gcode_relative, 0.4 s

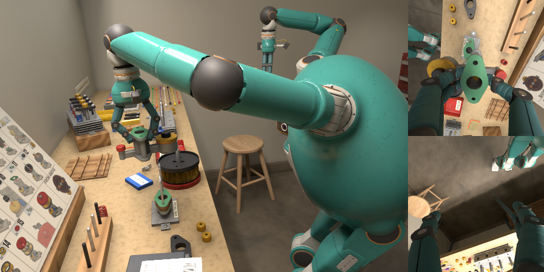R 248 -401 1081, 0 0 -100, 0 100 0, 126, tips 0 -75 146, 12 74 147, -12 74 147. L 506 323 1077, -3 -2 -100, 83 55 -4, 30, tips 0 24 144, 12 -24 146, -12 -24 146. Base. Camera 125 1020 1374, 27 -89 -37, -96 -26 -6

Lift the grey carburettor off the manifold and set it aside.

T2 G91 G1 X72.2 Y-3.6 Z-8.6 A-0.1 B-0.6 C17.7 S15.2
